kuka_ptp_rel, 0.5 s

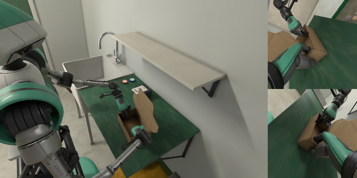R joints 6 35 -11 98 70 -67 -78, 442 -217 38, 28 1 -96, 16 99 6, 3, tips 14 37 124, 25 55 125, 5 56 125, -10 44 56, -22 42 51. L joints 35 22 -49 83 69 -60 -71, 470 -6 40, 27 -9 -96, 15 99 -5, 5, tips 15 -40 124, 23 -60 124, 6 -60 124, -11 -44 55, -22 -42 51. Torso joints 371. Base. Camera 99 -642 807, 45 67 -59, 84 -53 5

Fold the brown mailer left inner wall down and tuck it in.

R: PTP_REL {A1 -0.01, A2 0.01, A3 0.00, A4 0.08, A5 -0.03, A6 -0.01, A7 0.07}
R: GRIP(0.0)
L: PTP_REL {A1 -0.16, A2 -0.03, A3 -0.01, A4 -0.23, A5 0.04, A6 0.21, A7 -0.30}
L: GRIP(0.0)
L: SET_thumb({thumb_x -0.9, thumb_y 11.0, thumb_z 4.4})
L: SET_index({index_x 0.3, index_y -2.8, index_z 0.4})
L: SET_middle({middle_x 0.6, middle_y -3.3, middle_z 2.0})
